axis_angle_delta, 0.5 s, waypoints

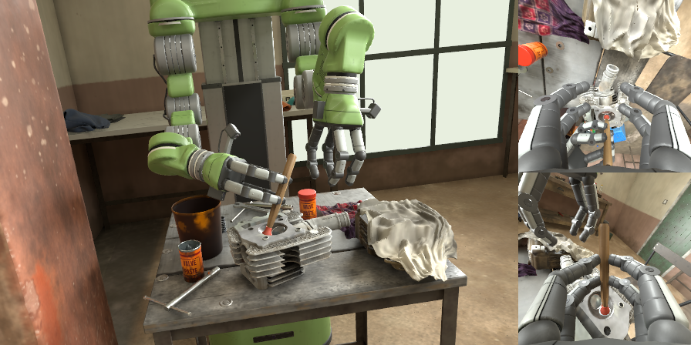R 683 -6 163, 57 79 -21, 79 -47 39, 7, tips 19 -12 146, 18 12 146, -18 11 146, -18 -12 145. L 649 101 165, 9 -16 -98, 96 26 4, 43, tips 19 30 146, 18 -30 146, -18 -30 146, -18 30 146. Base. Camera 1329 -97 398, -95 9 -29, 12 99 -9

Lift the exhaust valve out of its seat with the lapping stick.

right position: -0.1 0.4 0.7; rotation: -0.88 0.38 -0.27 0.2; gripper: 0.0; thumb: 0.0 2.4 -1.3; index: 0.1 -3.6 -2.4; middle: 0.1 -3.4 -2.1; ring: 0.0 3.6 -2.4
left position: -1.6 0.8 9.1; rotation: -0.62 0.34 0.71 47.8; gripper: 2.0; thumb: 0.0 -0.9 0.0; index: 0.0 1.0 0.0; middle: 0.0 0.8 0.0; ring: 0.0 -0.9 0.0
base: 0.0 0.0 0.0
